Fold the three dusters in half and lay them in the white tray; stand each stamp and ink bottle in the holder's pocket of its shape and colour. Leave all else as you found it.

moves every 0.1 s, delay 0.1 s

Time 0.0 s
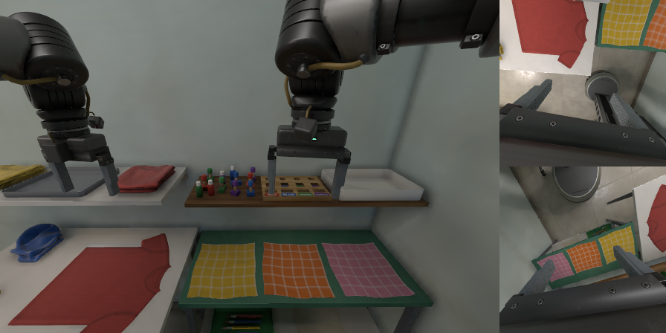C523 R527549330500600500401500515110e562486275 L410555343500600500599500485110e394490282 E508522

hold
R500497500 L500497500
R500490500e500491500 L500490500e500491500
R500482499e500482500 L500481500e500482500
R500475499e499476499 L501475499e501476499
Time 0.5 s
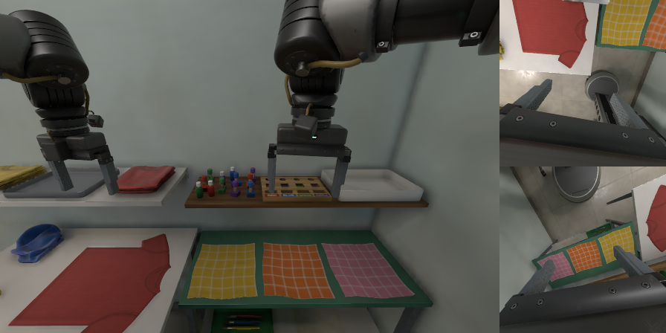C523 R527549330500600500401500515110e562487275 L410555343500600500599500485110e395491282 E508522

R501473499e496476498 L501473499e503475499
R501475500e497477499 L500475500e502476500
R500478500e500478500 L500478500e500478500
R500482501e503480502 L500482500e497480501
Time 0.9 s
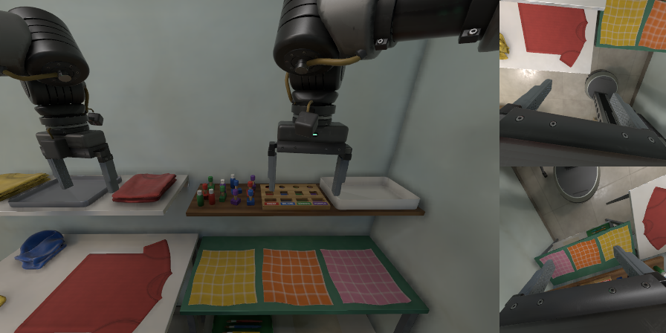C523 R527548330500600500401500515110e561486275 L410554343500600500599500485110e396490282 E508522

R500487501e506483503 L500487500e495484501
hold
hold
hold
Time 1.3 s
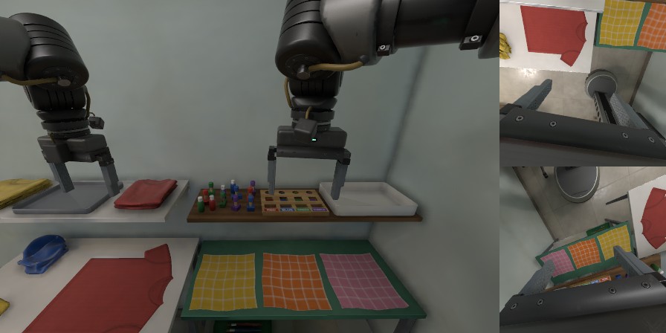C523 R527550331500600500401500515110e562486276 L410556343500600500599500485110e394490283 E508522

R500499500
hold
hold
R500501500
R500504501500499500500
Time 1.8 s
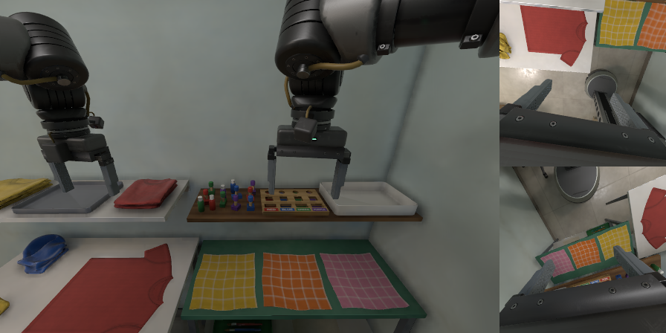C523 R527549330500600500401500515110e562486276 L410555343500600500599500485110e394490282 E508522

R500509504500497500500
R499514507500496500500
R499520509500495500500
R498525510501493500500
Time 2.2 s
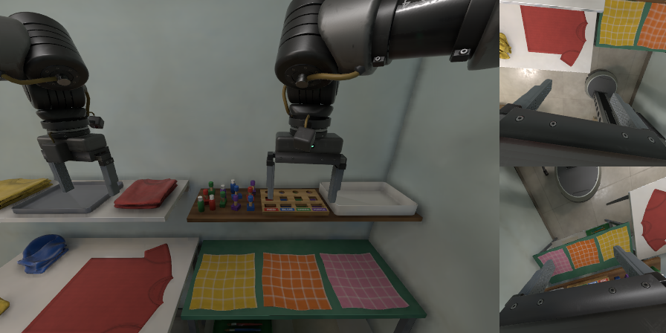C523 R526554332500600500401500510110e563487278 L410555343500600500599500485110e394490283 E508522

R496530511501492500500e508518520
R494534512502490500500e508522524
R492539513502489501500e509525526
R489542514502489503500e511528526
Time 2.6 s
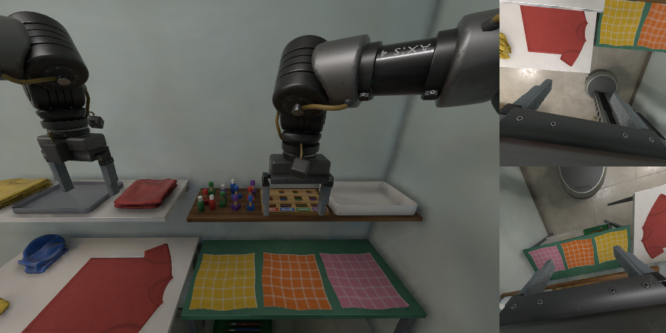C523 R524567337500600502400500498110e566494286 L410555343500600500599500485110e394490282 E508522

R486546513503488504500e512533527
R483548511504488505500e514537528
R479549510505488507500e515541528
R475550508506488509500e515545527
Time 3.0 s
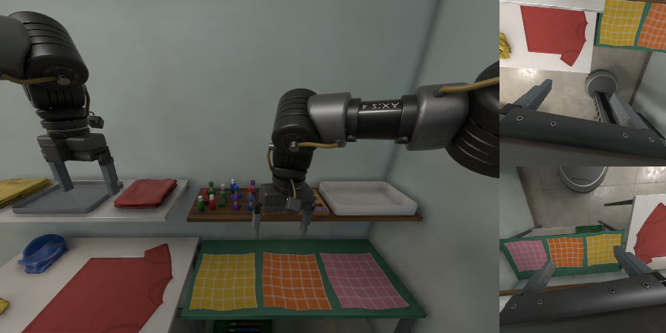C523 R518586342494600506402495481110e570508297 L410555343500600500599500485110e394490282 E508522

R472550506507489510500e515550525
R470548504508491512500e515554523
R468545502508492514500e517558520
R467541500509494515500e515563517
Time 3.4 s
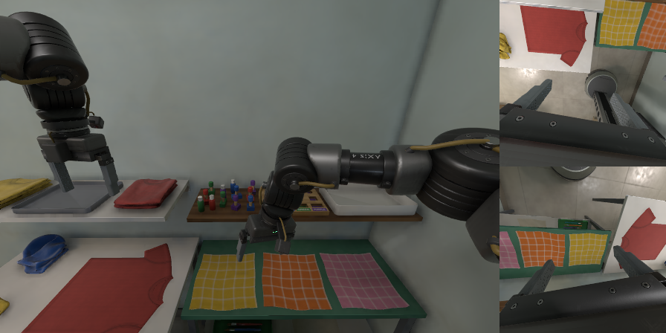C523 R506607345477596513408483465110e576528308 L410555343500600500599500485110e394490282 E508522

R467536499509497516500e514566513
R469532498510500517500e514568508
R472528498510504517500e515569502 Le501500500
R477523499510507517500e515569497
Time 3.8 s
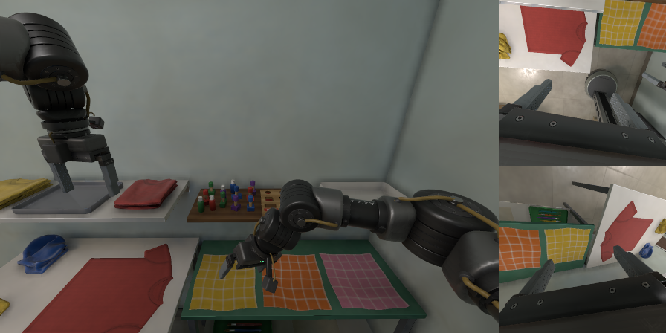C523 R493622344456586524414468459110e582555313 L410556343500600500599500485110e394490282 E508522

R483518500509510516500e513569492
R489515502508513516500e512570486
R496513504507516515500e511569481
R502510506506519515500e509566476
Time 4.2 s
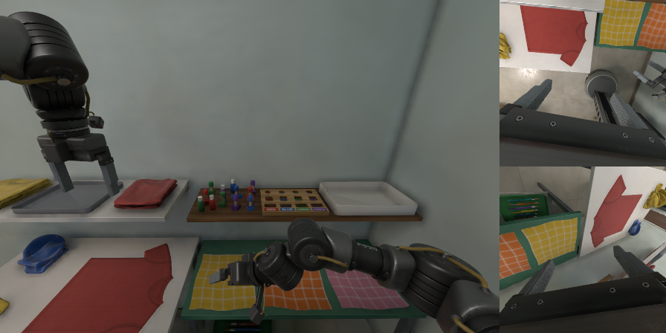C523 R486629345443571542418453468110e587583310 L410555343500600500599500485110e394490282 E508522

R508508508503522515500e507564472
R514507510500525516500e504561468
R520507512498528517500e502557465
R526509512495531517500e500553462
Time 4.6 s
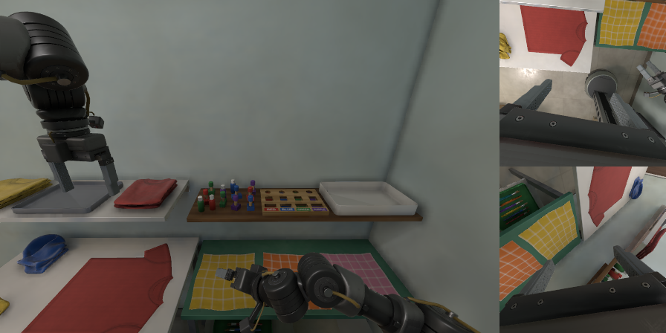C523 R490632348447557562423436493110e589609299 L410555343500600500599500485110e394490282 E508522

R533514511493532516500e498549460
R540520509490533515500e497545459
R545526504488532513500e497539460
R547531498487531511500e497532460
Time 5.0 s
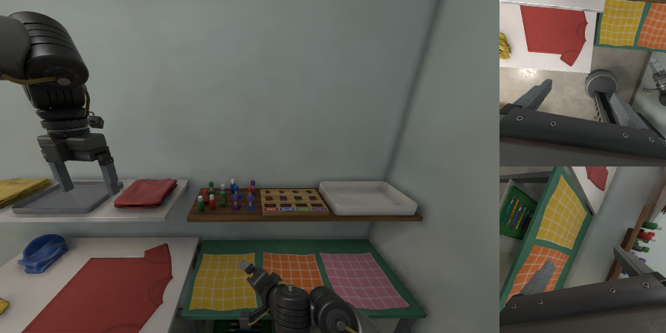C523 R505639353466556575445423533110e589630283 L410555343500600500599500485110e395490282 E508522

R548535492486530509500e497527462
R547537486485528508500
R543536481485526507500
R540535478485523505500
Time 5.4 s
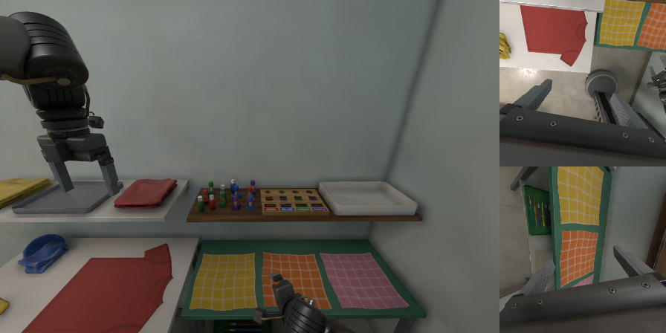C523 R525655348489570571476429566110e587643266 L410555343500600500599500485110e394490282 E508522

R535533476486521504500
R530530475488518504500e501509476 L500500500
R526526476489515503500e502507479
R521522478490512502500
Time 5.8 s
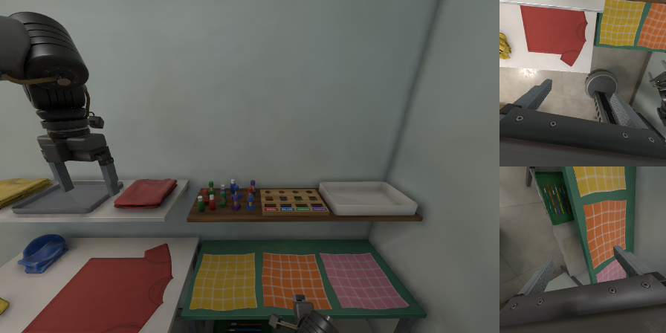C523 R539668338503582557502443582110e585650253 L410556343500600500599500485110e394490282 E508522

R515517482492510502500
R511512487494507501500
R507507492496504500500
R503503496
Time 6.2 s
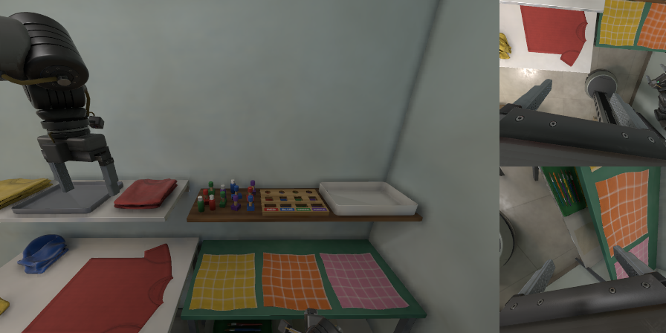C523 R545675331507588547513453587110e584652246 L410555343500600500599500485110e394490282 E508522

R501501499500501500500
R500500500
hold
hold
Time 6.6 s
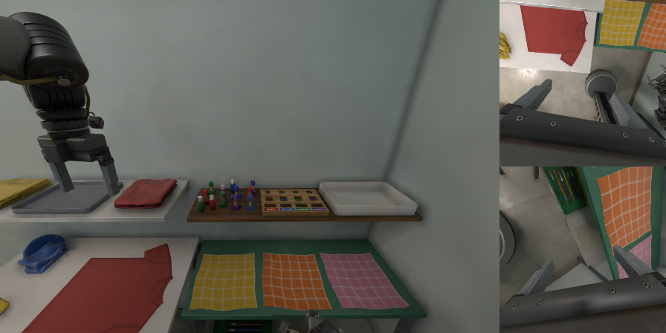C523 R545676330508588546515453587110e585652246 L410555343500600500599500485110e394490282 E508522

hold
L498501500500501500500
L495502500501503499500
L491504500502506499500
L487507500503509498500
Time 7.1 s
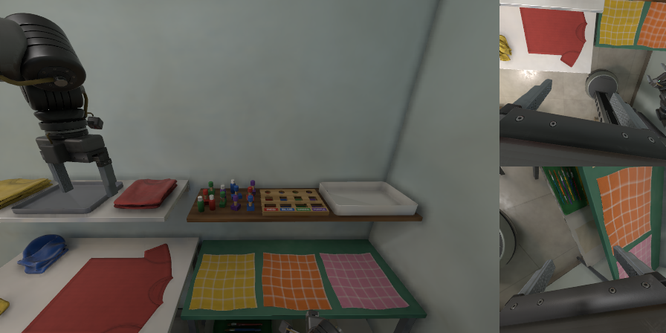C523 R545676330508588546515453587110e585652246 L409556343501600501598499482110e393490282 E508522

L483511499504513498500e482506489
L480514499505516497500e478507485
L479516499506519496500e475510484
L479520499507521496500e470515483
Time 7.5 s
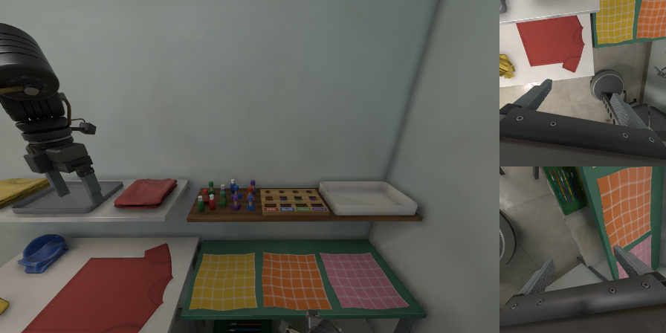C523 R545675330508588546515453587110e585652246 L402561343505600506593498463110e386493278 E508522

L481525498508524495500e467519481
L485530498510527494500e464523479
L491533498513530493500e463529478
L499537498516532492500e461535477
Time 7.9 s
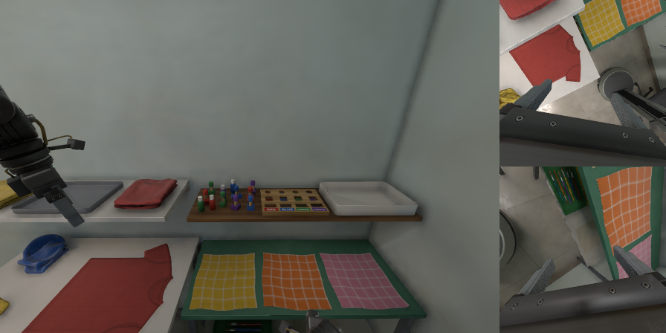C523 R545675330508588546515453587110e585652246 L395572343517597515573498432110e373500270 E508522

L508537499518533491500e463540479
L518537500521533490500e464546481
L528537501525533489500e467552484
L535533504528530489500e470558488
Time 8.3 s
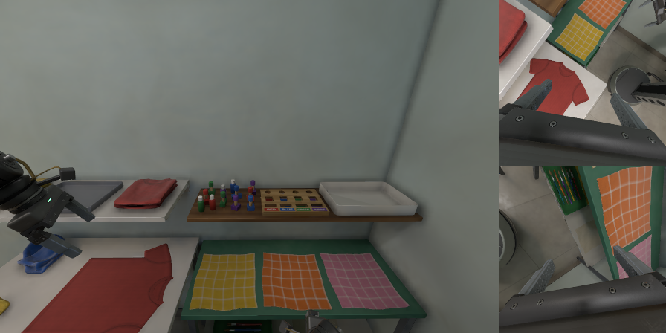C523 R545675330508588546515453587110e585652246 L399588342539588528535514407110e357517262 E508522

L539529509530525490500e474563492
L538526516530518491500
L532525523529511493500
L525528529527503495500
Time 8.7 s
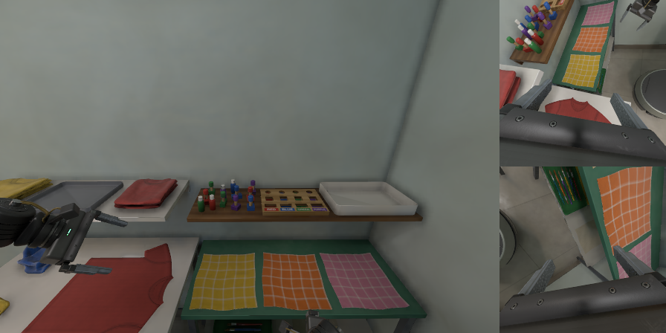C523 R545675331508588546515453587110e585652246 L415600347562565544508550414110e347541259 E508522

L518531533523495498500e498574509
L512536534519490500500e504576509
L509540534516487502500e511574510
L507547530512485504500
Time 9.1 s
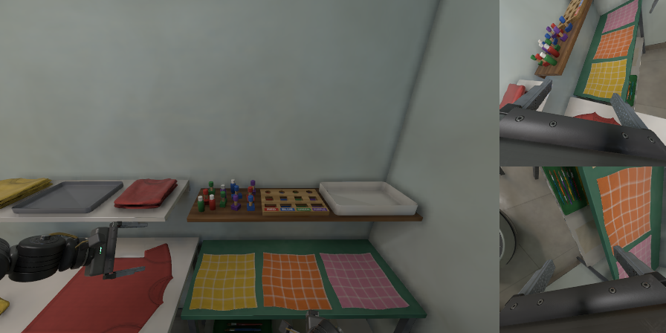C523 R546675330508588546515453587110e585652246 L422613360560547565514574434110e346572262 E508522

L511549525508485506500
L515550519505485507500
L519551513502486508500
L523552507498487509500e539562506
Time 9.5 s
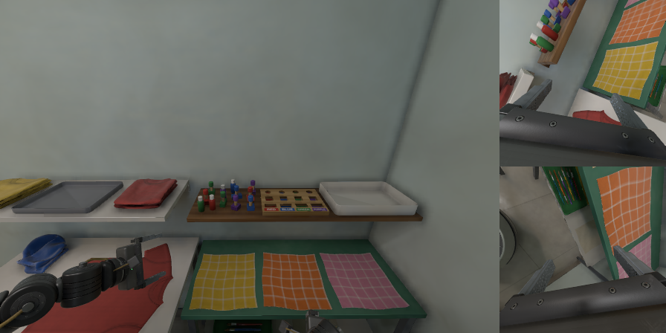C523 R545675330508588546515453587110e585652246 L428633370541542581520582447110e355601266 E508522

L527549501496489509500e543557505
L533548495493491510500e546553505
L537545489491493510500e548548505
L540540485490495510500e549541504
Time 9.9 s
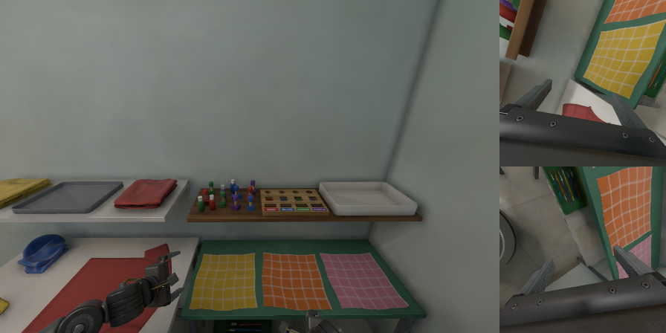C523 R546675330508588546515453587110e585652246 L440653370524552582517581444110e372625268 E508522

L543537481489497510500e550537503
L544531479488499509500e550532502
L545527476488500509500e550528501
L544522475488502508500e548523501
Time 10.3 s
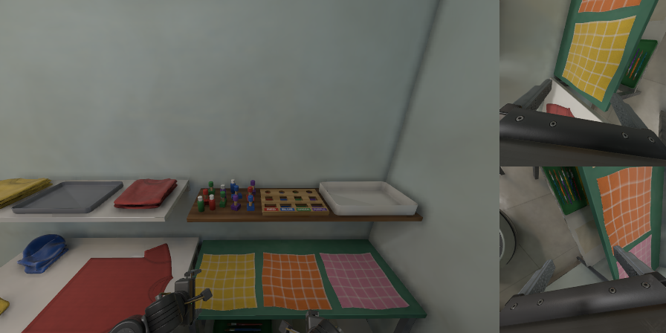C523 R545675330508588546515453587110e585652246 L458667362513567573508573432110e392640270 E508522

L542517474488503507500e544518500
L540513474489504506500e543515500
L537509475489505506500e539512499
L534507476490505505500e536509499
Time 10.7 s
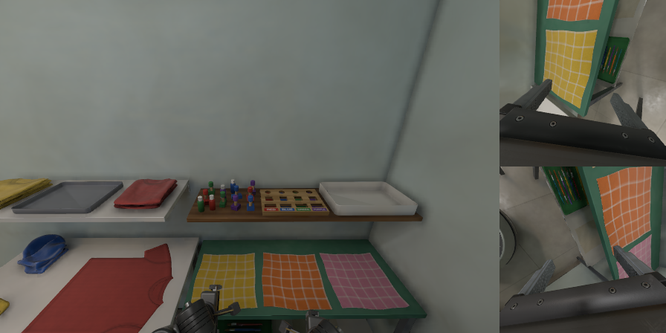C523 R545675330508588546515453587110e585652246 L475674351509579560498561421110e410648270 E508522

L530504478492505504500e531507499
L525502481493504503500e525506499
L519500485494503503500
L516500487495503502500
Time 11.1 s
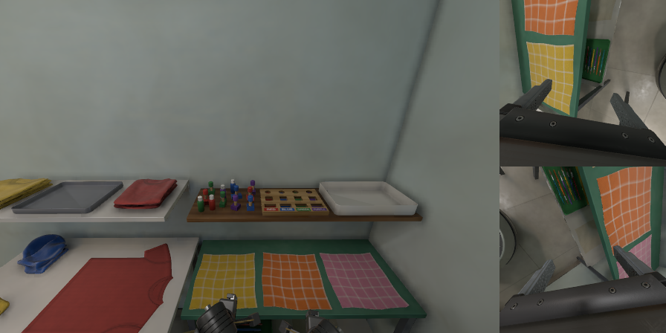C523 R545675330508588546515453587110e585652246 L487675343508586550489551415110e423652269 E508522

L511500491497503502500
L506500495
hold
hold
